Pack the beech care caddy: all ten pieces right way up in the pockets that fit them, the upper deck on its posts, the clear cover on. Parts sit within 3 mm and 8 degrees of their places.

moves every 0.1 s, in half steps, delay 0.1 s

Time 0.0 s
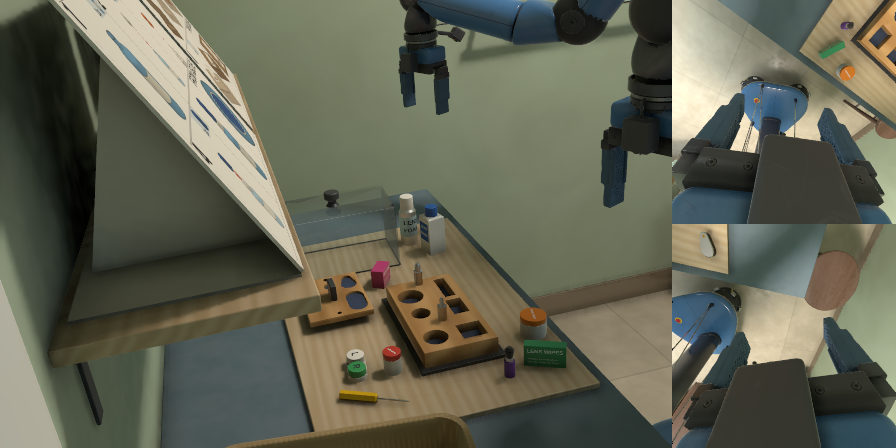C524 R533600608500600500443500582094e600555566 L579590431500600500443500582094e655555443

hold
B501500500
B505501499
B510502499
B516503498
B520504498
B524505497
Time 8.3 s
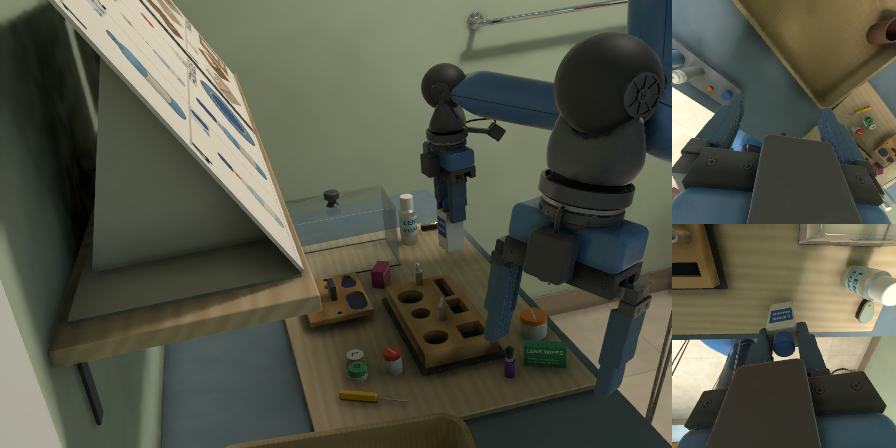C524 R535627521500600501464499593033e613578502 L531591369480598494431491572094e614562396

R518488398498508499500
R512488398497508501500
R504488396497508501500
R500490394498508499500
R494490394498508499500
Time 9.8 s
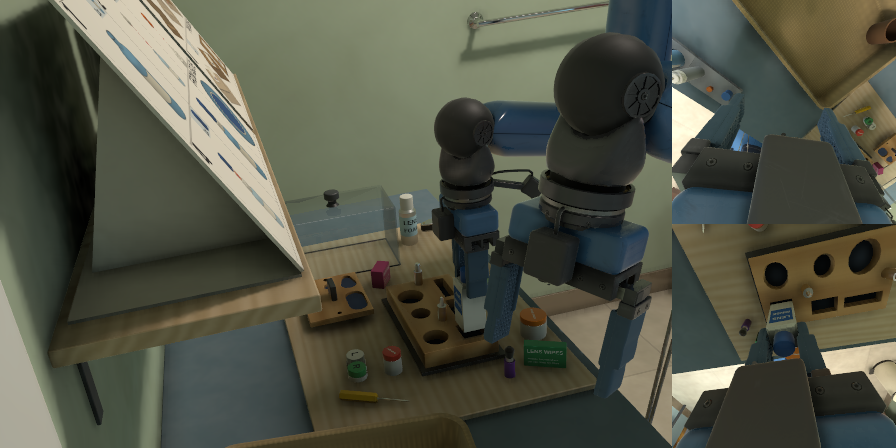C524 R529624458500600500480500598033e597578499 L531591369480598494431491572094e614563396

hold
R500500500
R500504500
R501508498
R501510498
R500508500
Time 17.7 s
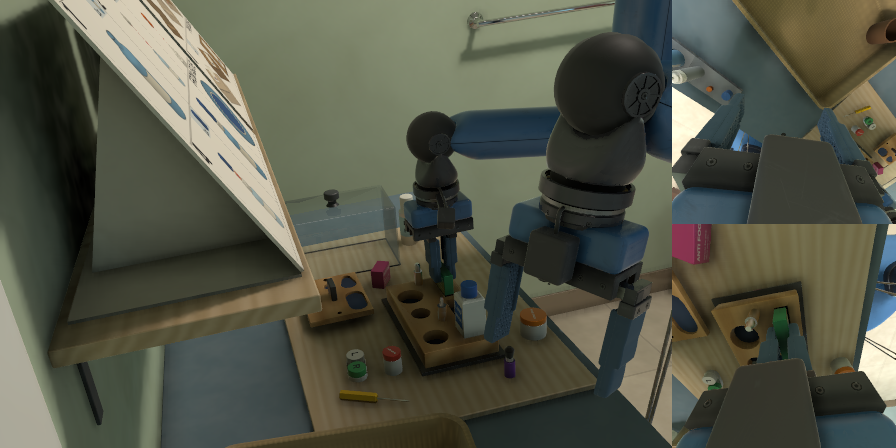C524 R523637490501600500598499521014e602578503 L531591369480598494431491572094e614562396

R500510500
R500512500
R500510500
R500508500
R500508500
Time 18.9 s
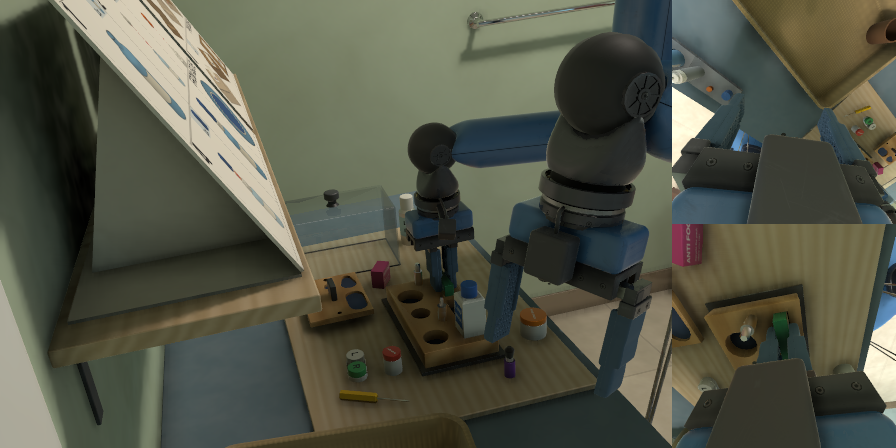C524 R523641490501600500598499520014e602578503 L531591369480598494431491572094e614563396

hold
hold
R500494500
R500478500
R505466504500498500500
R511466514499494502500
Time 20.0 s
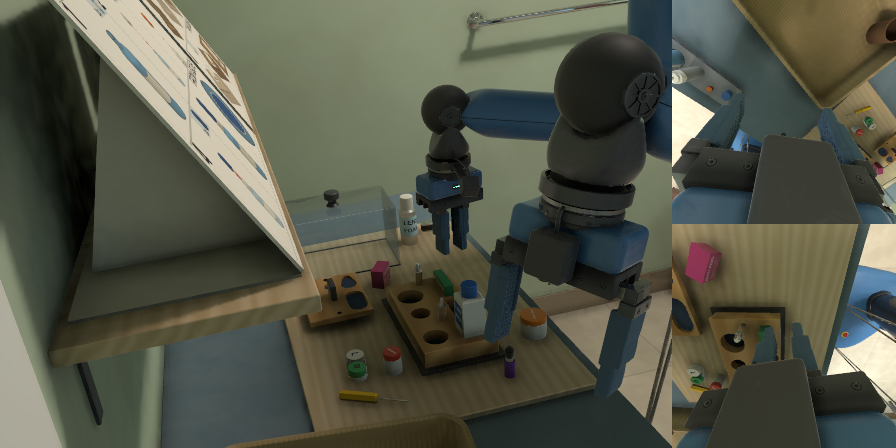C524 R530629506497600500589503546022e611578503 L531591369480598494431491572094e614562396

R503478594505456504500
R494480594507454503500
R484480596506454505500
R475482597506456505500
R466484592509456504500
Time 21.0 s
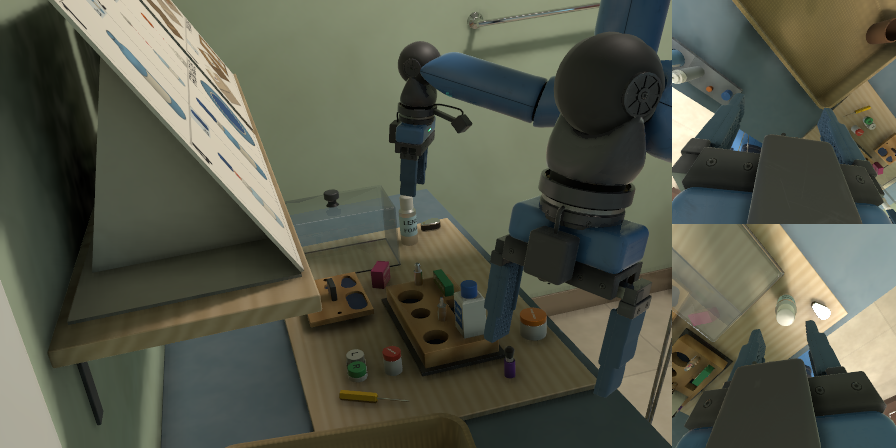C524 R517621550487599504534501594053e593577510 L531591369480598494431491572094e614563396

R490504508
hold
hold
R498518499
R496540498
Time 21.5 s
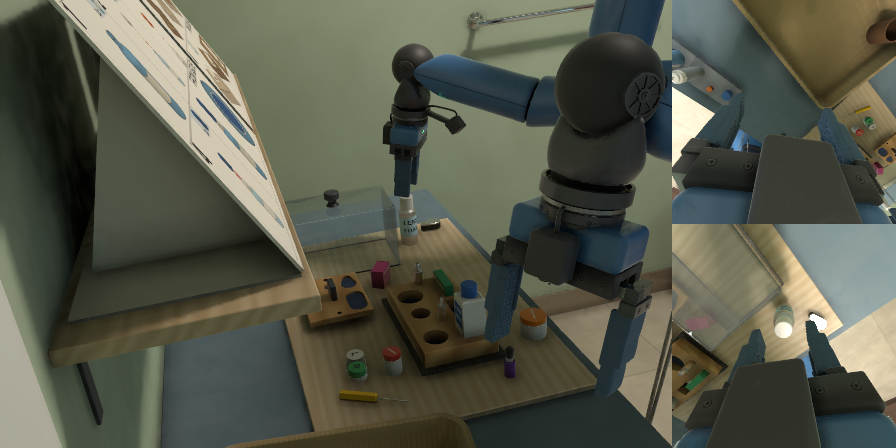C524 R515624551487599504532500595053e592577510 L531591369480598494431491572094e614562396

R498556499
R500562500502500501500
R500554500
R500538500
R500518500
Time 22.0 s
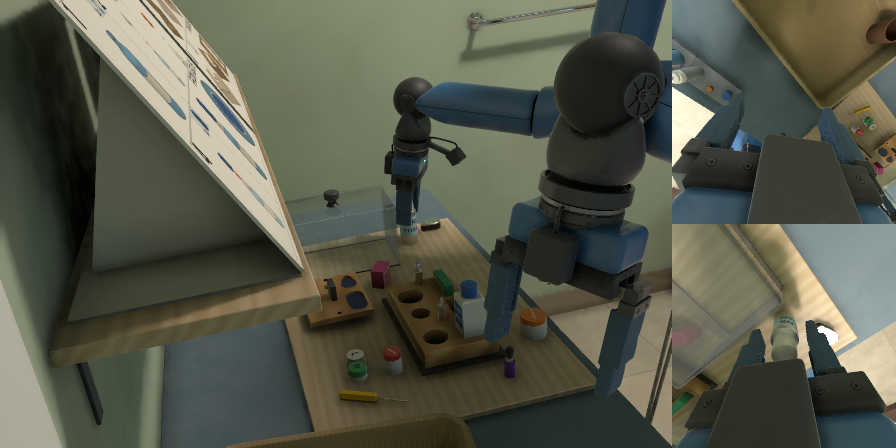C524 R515638551487599505532500595053e593577510 L531591369480598494431491572094e614563396

hold
hold
R500500500500500500460
R500500500500500500460
R500498500500500500460
R502498501500500500460
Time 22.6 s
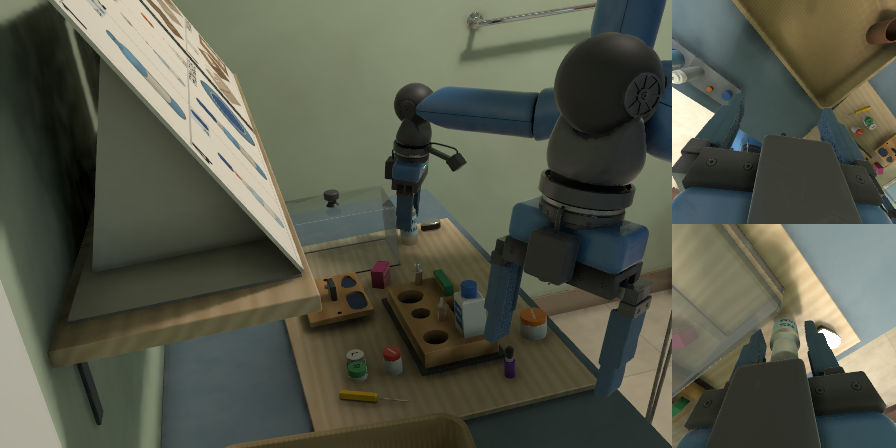C524 R515639551487599505532500595036e593577510 L531591369480598494431491572094e614563396

R502500501500500500464
hold
R500496500
R501482498501500503500
R503464495504500506500
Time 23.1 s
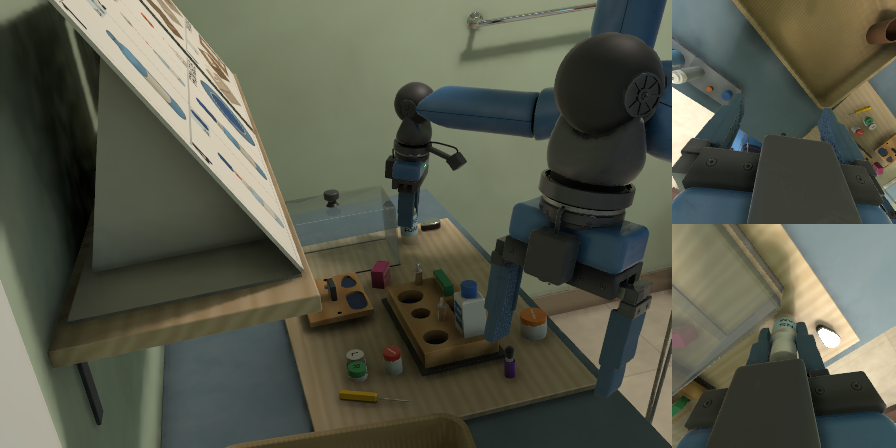C524 R515638551486599505532500595031e593577510 L531591369480598494431491572094e614563396

R514448475504500511500
R524438452505500513500
R529440432504500511500
R529446419501500507500
R525452412497500505500
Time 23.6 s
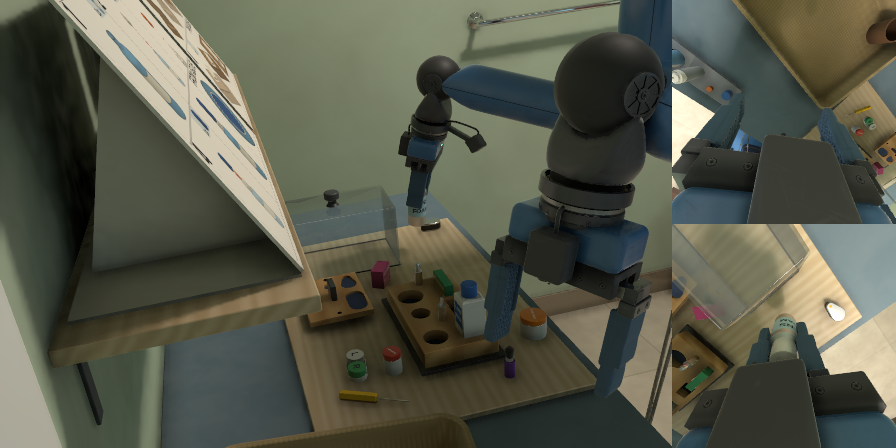C524 R521622536477597509532499595031e608578502 L531591369480598494431491572094e614562396

R520458410
R516460408497498503500
R513462405495498502500
R509464400495498502500
R507466400495498502500
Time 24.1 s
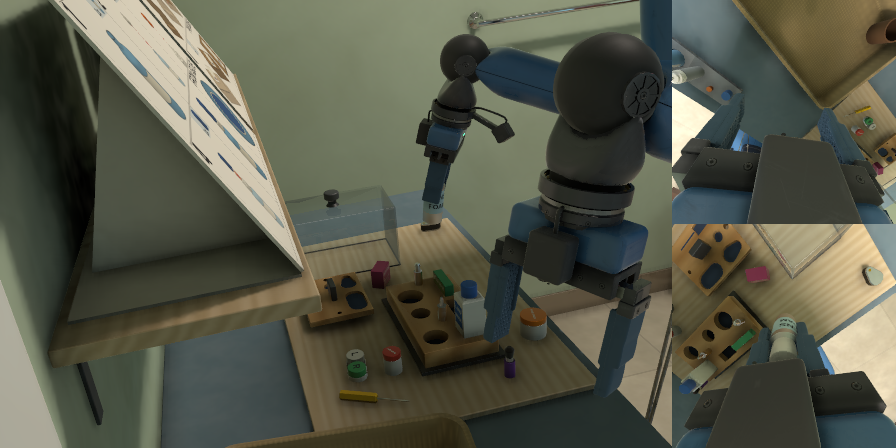C524 R525611511474596507532502595031e617577503 L531591369480598494431491572094e614562396

R502468400494500499500
R498470400492500498500
R492474399495498497500
R488480397495498497500
R484486396495498496500
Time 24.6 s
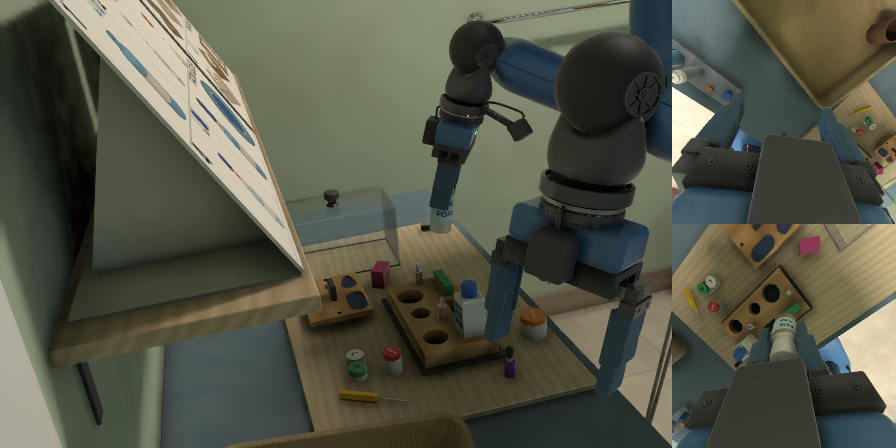C524 R524603483474597502531506595031e608578505 L531591369480598494431491572094e614562396

R481494399496500494500
R476512403498500495500
R473534410499500493500
R475558431500500491500
R478576452502500490500
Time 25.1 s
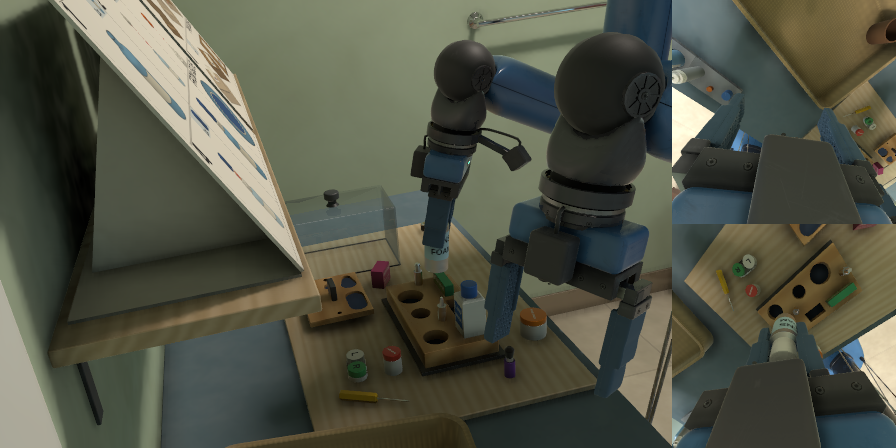C524 R517610459481598502532504595031e594577497 L531591369480598494431491572094e614563396

R487580472503500493500
R495572487503500495500
R500558496502498496500
R500540500501500498500
R500520500501500498500
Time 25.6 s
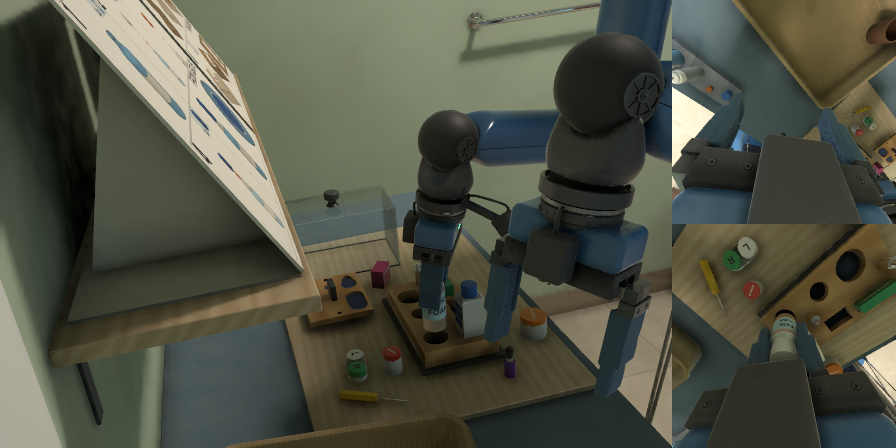C524 R515627456486599505532500595031e591577495 L531591369480598494431491572094e614563396

R500506500
hold
hold
hold
R500504500498500499500
R500508500
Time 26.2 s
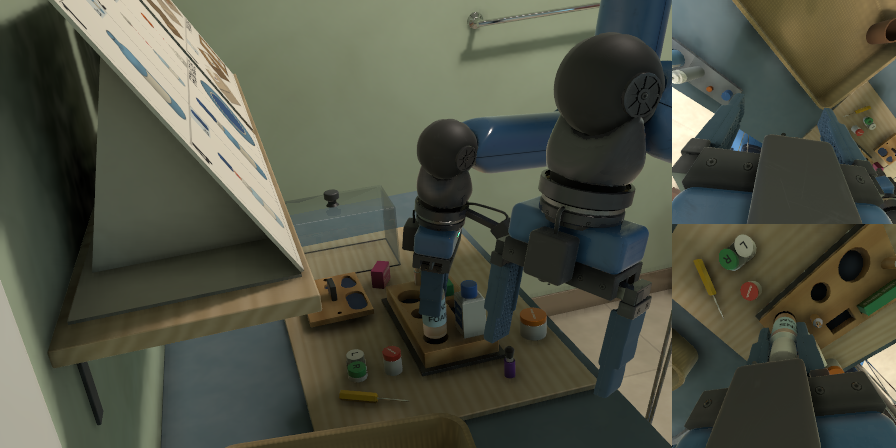C524 R515628456487599505532500595031e591577495 L531591369480598494431491572094e614563396

R500510500
R500510500
R500510500
R502510501
R502508501
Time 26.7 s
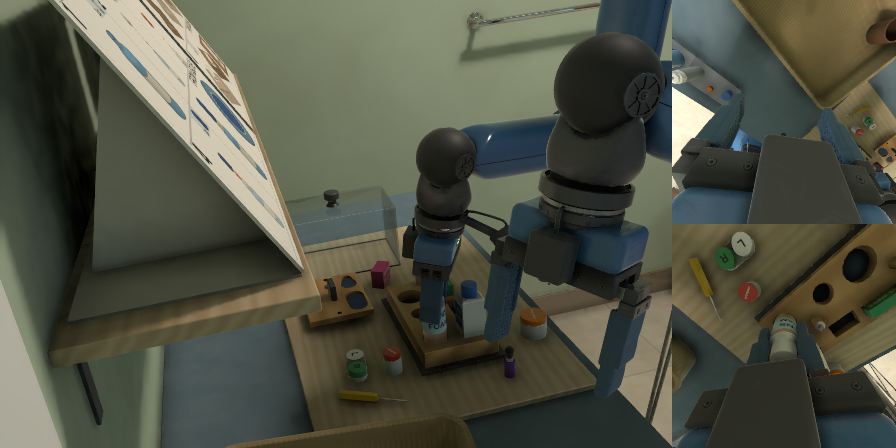C524 R515632456487599504532500595031e591577495 L531591369480598494431491572094e614563396

R500508500
R500510500
R500510500
R500506500
hold
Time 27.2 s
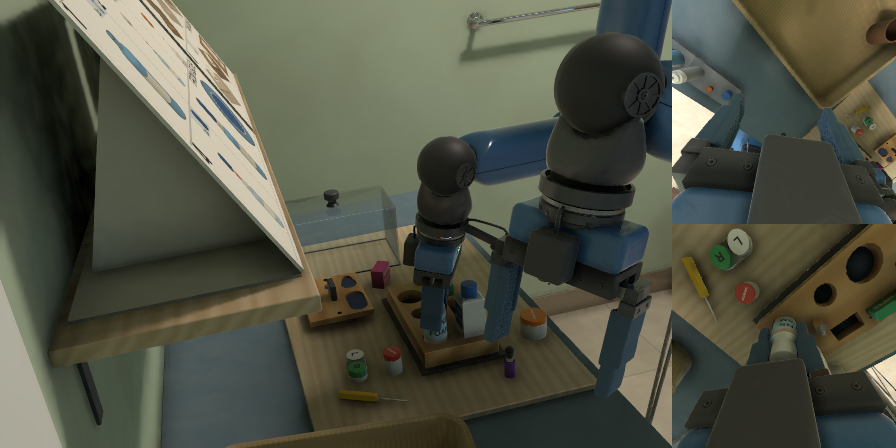C524 R515634456487599504532500595031e591577495 L531591369480598494431491572094e614562396

hold
R500502500500500500510
R500502500500500500509
hold
hold
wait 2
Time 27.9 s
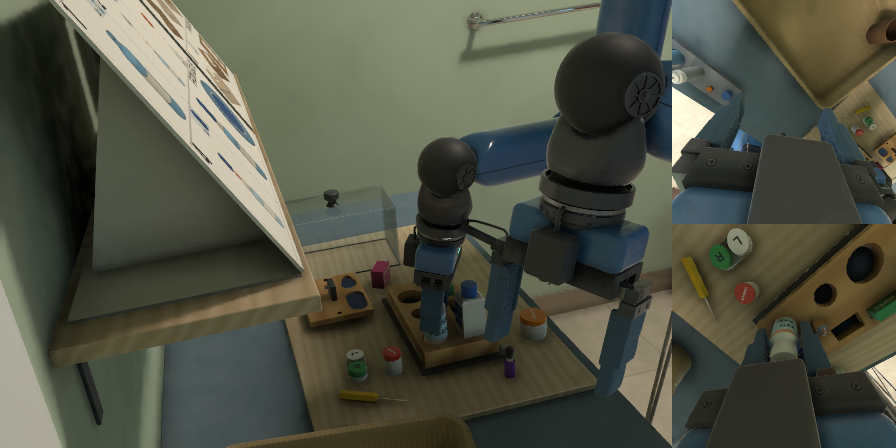C524 R515635456487599504532500595040e591577495 L531591369480598494431491572094e614563396

R502494501
R502478501
R500460500
R500444500
R500436500
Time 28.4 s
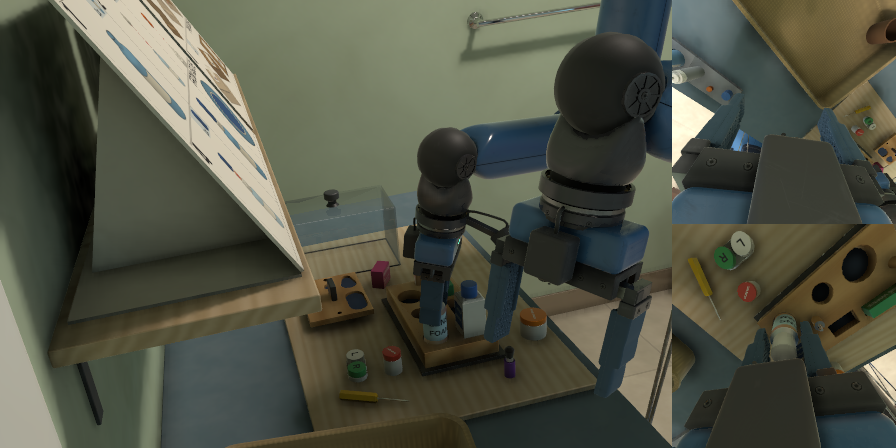C524 R515628456487599504532500595040e591577495 L531591369480598494431491572094e614562396

R497442505
R490458513499500497506
R476480528498500490500
R462502540496500485500
R452524528493500481500
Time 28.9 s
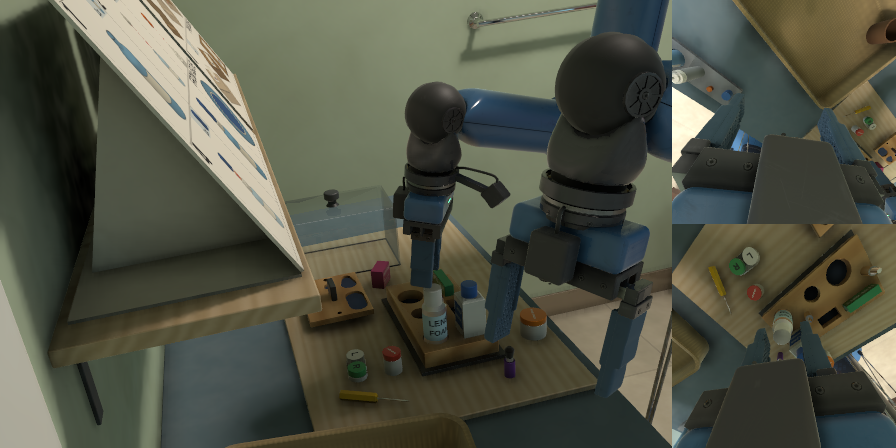C524 R512617460491600503531500595046e585575494 L531591369480598494431491572094e614563396

R450540508493500477500
R456548480493500477500
R467552456492500479500
R480552447495500482500
R492546450496500489500
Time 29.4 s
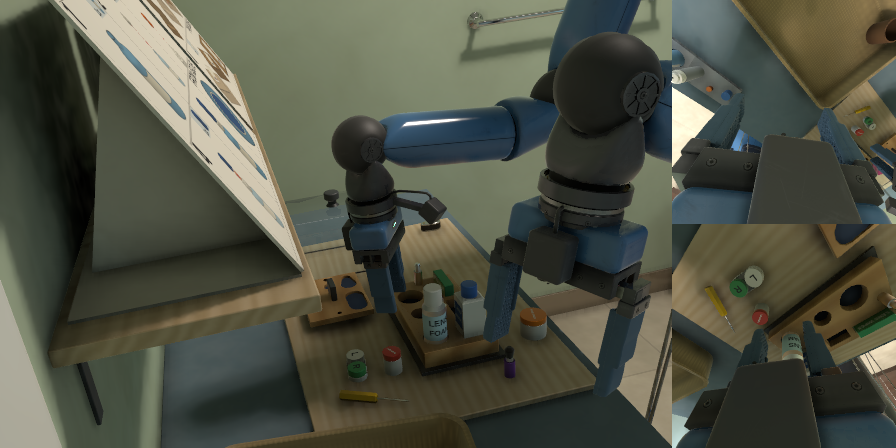C524 R500630456513599496531500595046e566568488 L531591369480598494431491572094e614563396

R499538464498502495500
R502528481
R501514494
hold
hold
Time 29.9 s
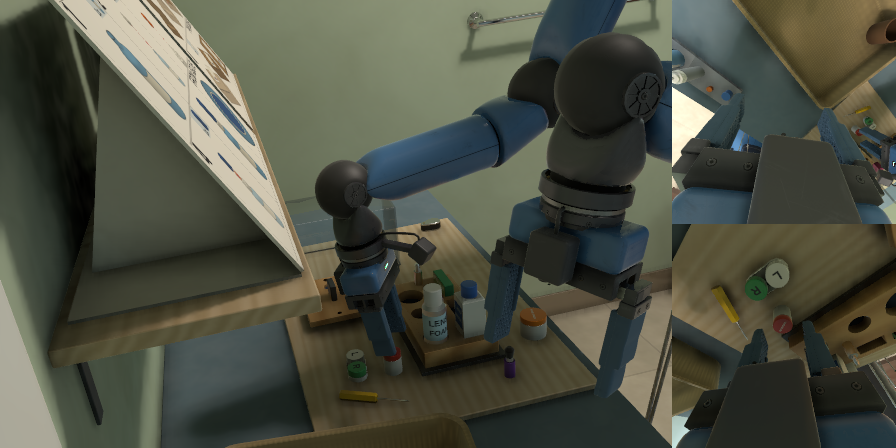C524 R500638450517598495532499595046e562565485 L531591369480598494431491572094e614563396

R500502500
R501514498498498499500
R501526498
R500530500
R500526500499500502500
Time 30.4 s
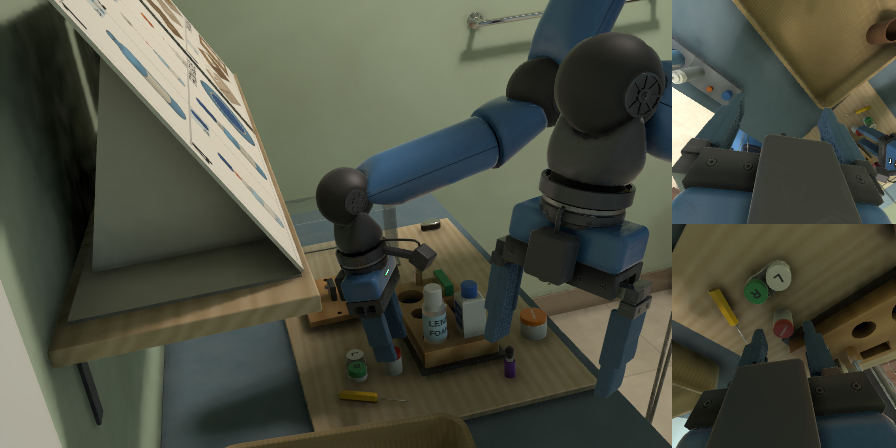C524 R500641450517598494531500595046e561565484 L531591369480598494431491572094e614563396

R500514500
R500504500
hold
R500500500500500500460
R500500500500500500460
R500500500500500500460
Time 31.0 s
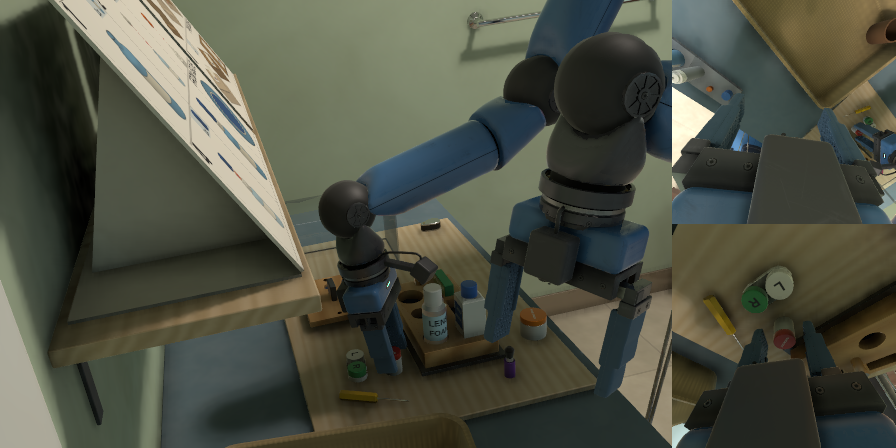C524 R500645450516598494531501595046e560564484 L531591369480598494431491572094e614563396

R502498501500500500460
hold
hold
R500498500
R497486501
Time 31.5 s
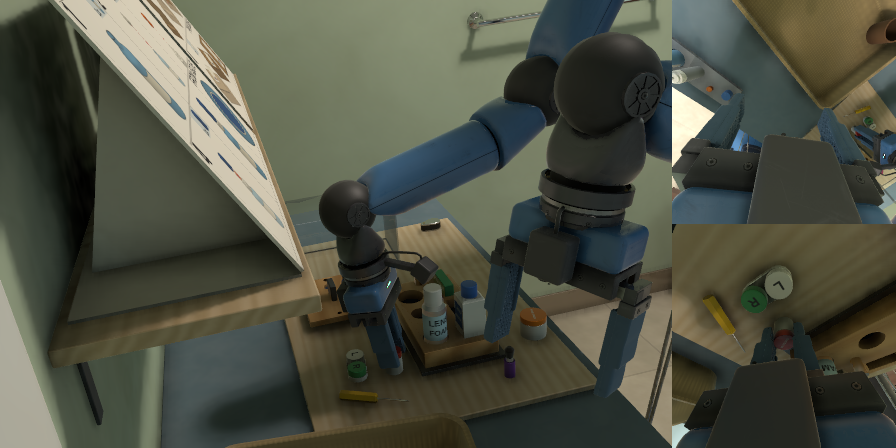C524 R500645450516598494531501595024e560564484 L531591369480598494431491572094e614563396

R495474506
R486468526
R477468549
R485468570
R504468581
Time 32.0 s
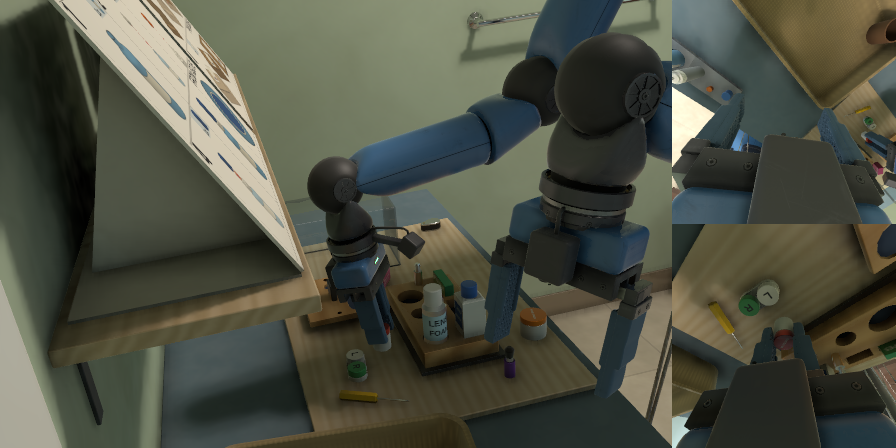C524 R496636460516598494531501595024e561566489 L531591369480598494431491572094e614562396

R534472573
R560478556
R569488532
R565498512
R544510500
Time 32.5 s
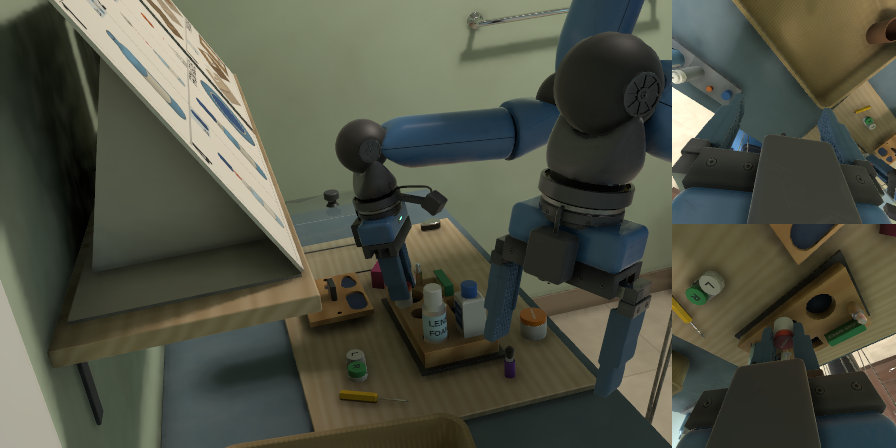C524 R510632472516599494531501595024e578574496 L531591369480598494431491572094e614562396

R521520498
R505516498
hold
hold
R502498501
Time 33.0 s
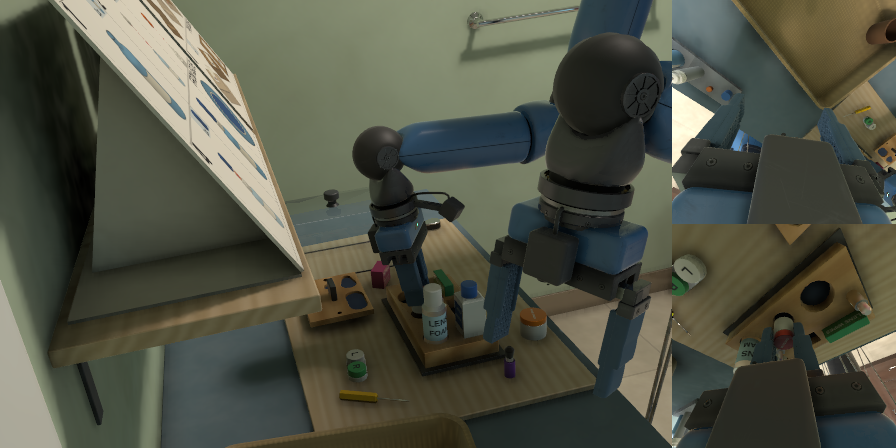C524 R512635472516598494531501595024e580574497 L531591369480598494431491572094e614562396

hold
R502502501
R500508500502500501500
R500510500
R500510500
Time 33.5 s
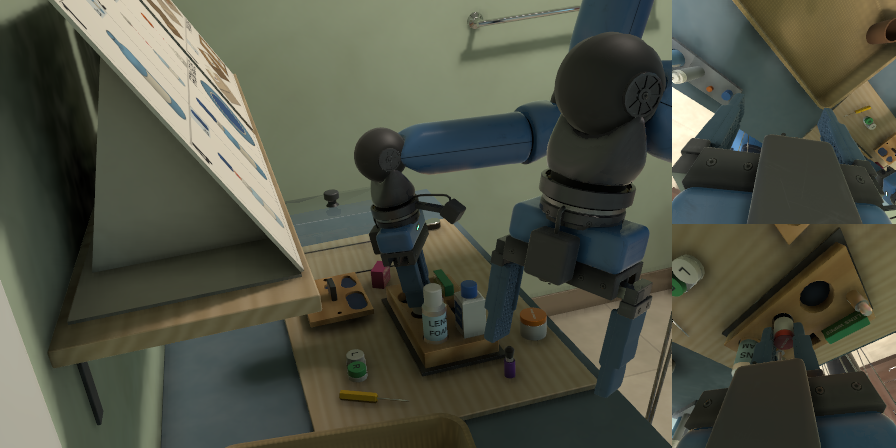C524 R513636472516599495531500595024e580574497 L531591369480598494431491572094e614563396

R500510500
R500510500
R502510501
R502508501
R502510501
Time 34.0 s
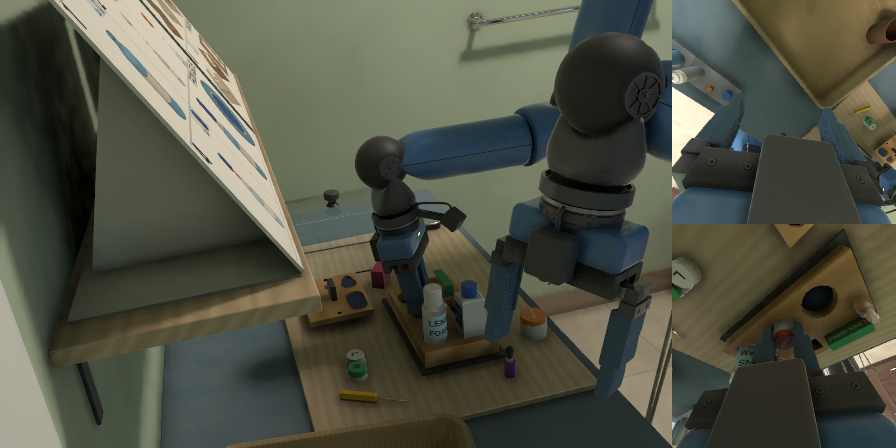C524 R513639472516599495531500595024e580574497 L531591369480598494431491572094e614563396

R502510501
hold
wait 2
R500500500500500500510
R500500500500500500509
hold
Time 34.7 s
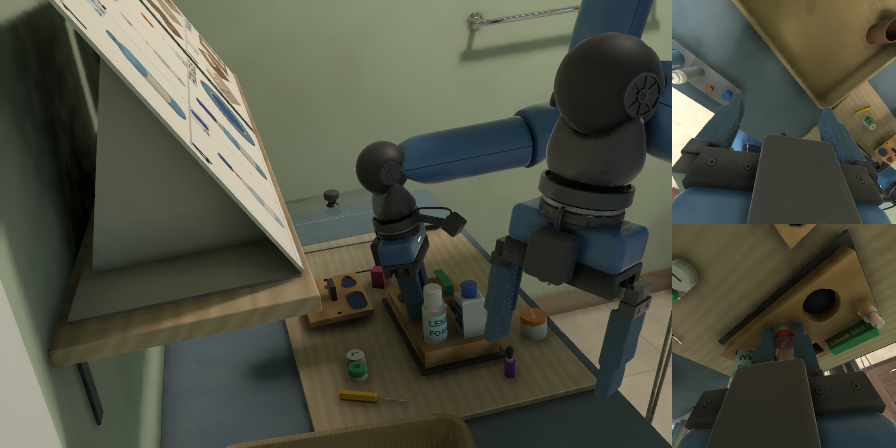C524 R513640472516599495531500595024e580574497 L531591369480598494431491572094e614563396

hold
hold
hold
R502488501
R502470501
R508456506499496502500
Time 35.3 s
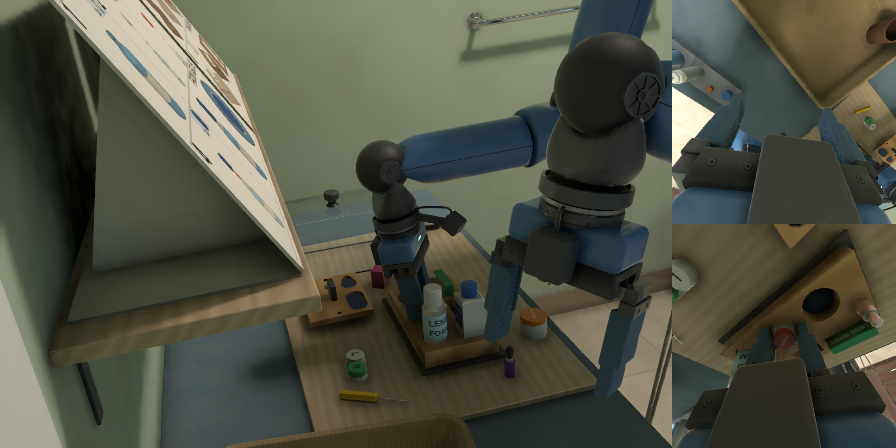C524 R513639472516599495531500595033e580574497 L531591369480598494431491572094e614563396

R519450516499490502500
R543460526498480504525
R571478533498466508500
R589496526498456510500
R597508510499452511500
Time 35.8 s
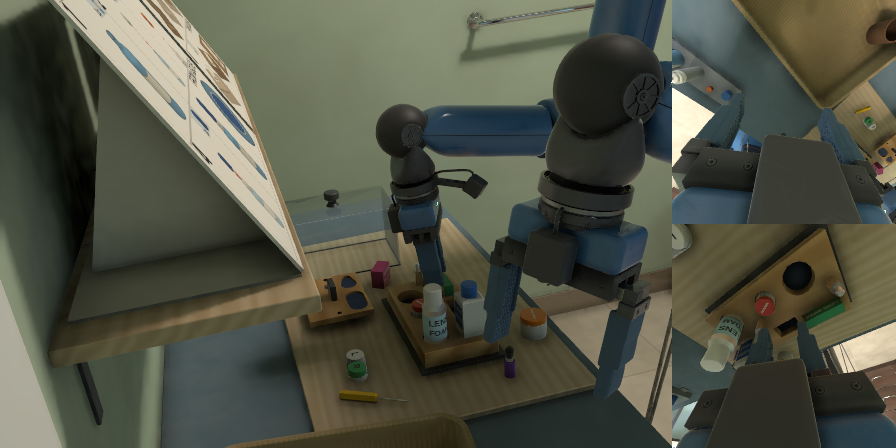C524 R524629478511599496512503599046e598578502 L531591369480598494431491572094e614562396

R595516489499450511500
R589522469499450511500
R576526454502454510500
R562526447501462507500
R542524451500472504500
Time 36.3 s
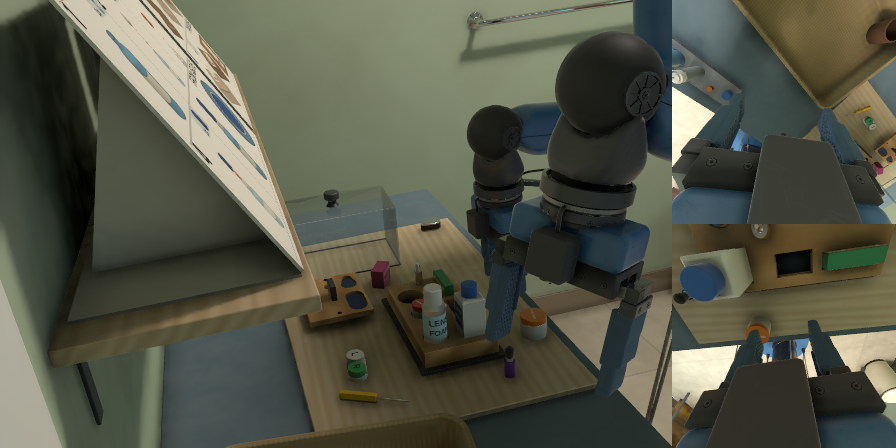C524 R548634471502600500466501594058e617577511 L531591369480598494431491572094e614562396

R524524463501482503500
R509518476499492502500
R502508490
hold
hold
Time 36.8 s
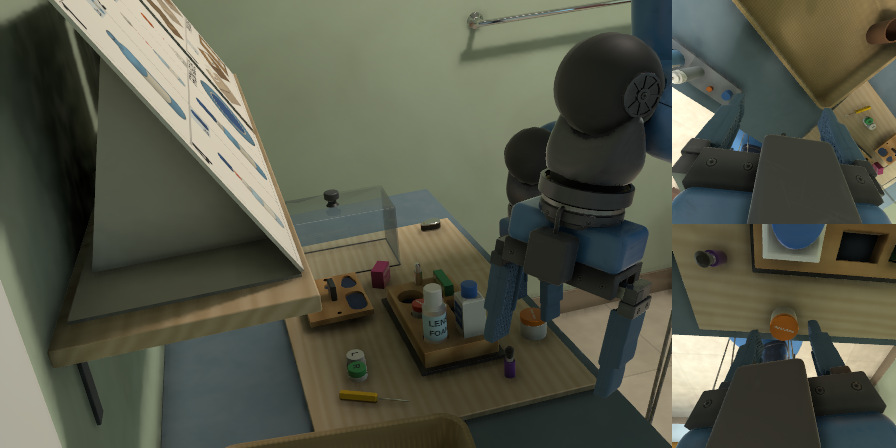C524 R553638464500600500456500590058e616577513 L531591369480598494431491572094e614562396

R500514500
R498528499
R498530499
R500526500498498499500
R500516500
